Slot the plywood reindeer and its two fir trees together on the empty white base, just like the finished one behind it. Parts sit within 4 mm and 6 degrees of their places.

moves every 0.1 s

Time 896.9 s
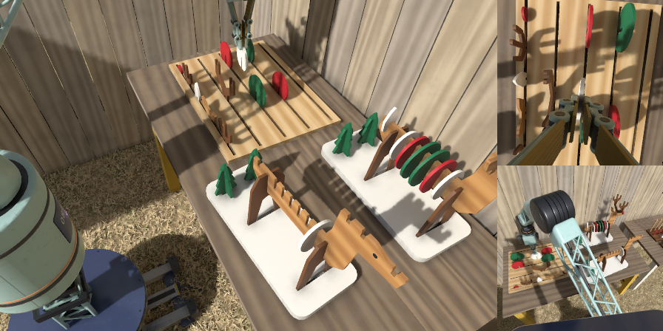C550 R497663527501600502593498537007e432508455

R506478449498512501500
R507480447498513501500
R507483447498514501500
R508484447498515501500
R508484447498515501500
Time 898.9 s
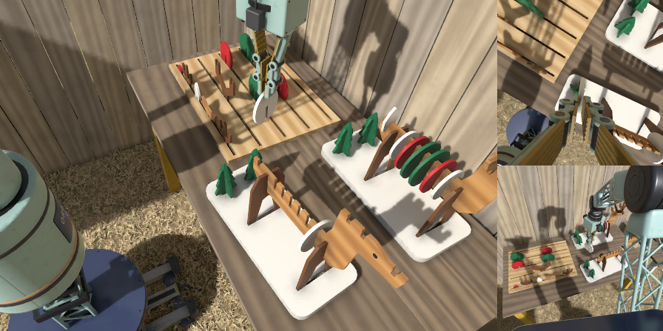C550 R513627417500600502575501434007e421473388

R508487445498514500500
R508490445498514500500
R508495446498513500500
R509501449498511500500
R507510456498507500500
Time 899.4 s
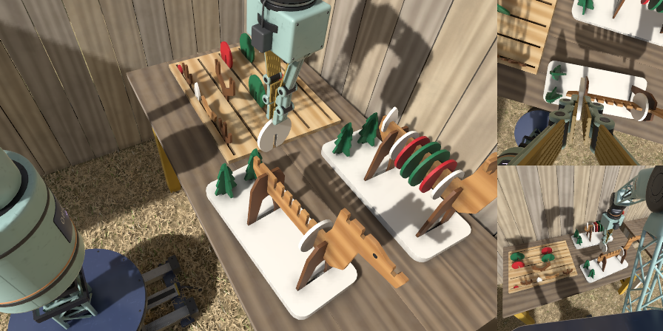C550 R517623389500600503558502419007e420471375

R505517465498504500500
R504523478
R503525487
R502522494
R500514498
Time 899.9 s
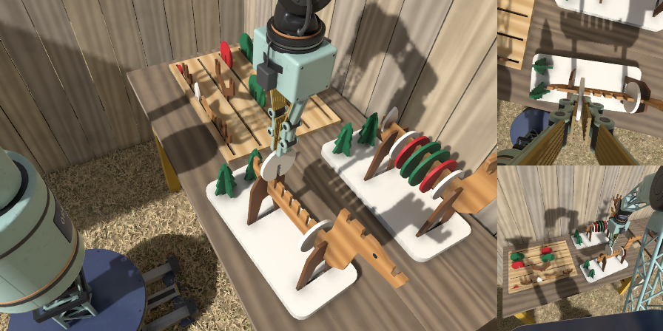C550 R519634377500600501555501416007e428475372

R500506500
hold
hold
hold
hold
R500502500
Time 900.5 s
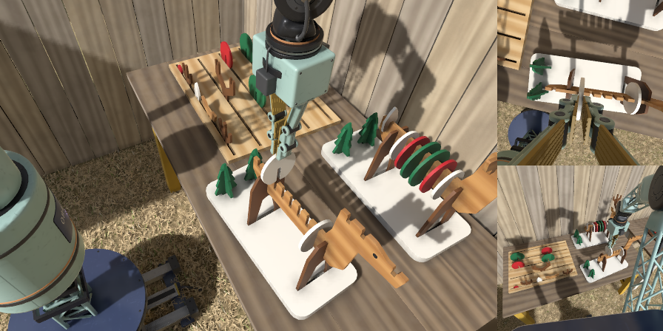C550 R519635377500600501555500417007e428475372

R500506500
R500512500
R500517500
R500519500
R500520500
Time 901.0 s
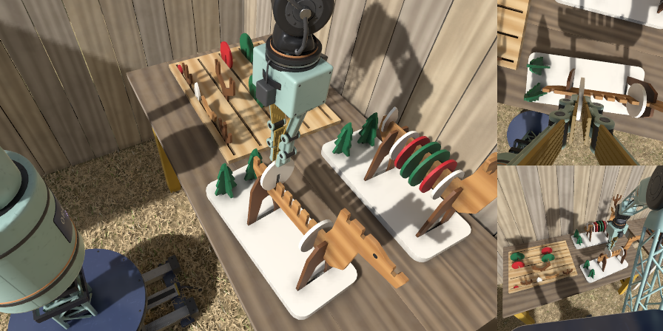C550 R519642378500600501555501417007e432477372

R500520500
R500521500
R500520500
R500519500
R500517500
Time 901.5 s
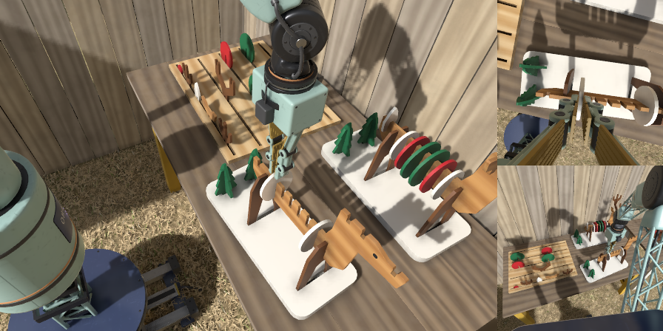C550 R519653378500600501555501417007e439482372

R500513500
R500508500
R500504500
hold
hold
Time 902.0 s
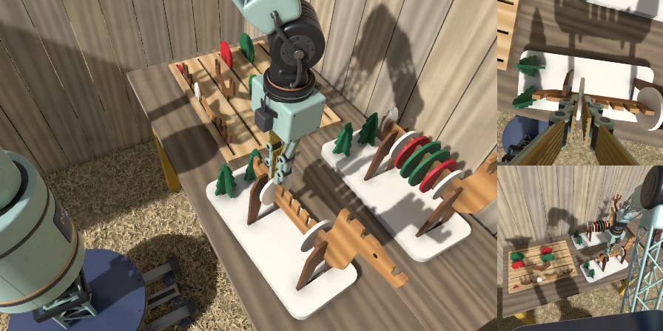C550 R519656378500600501555500417007e441483373

R500502500500500500510
R500502500500500500509
hold
hold
hold
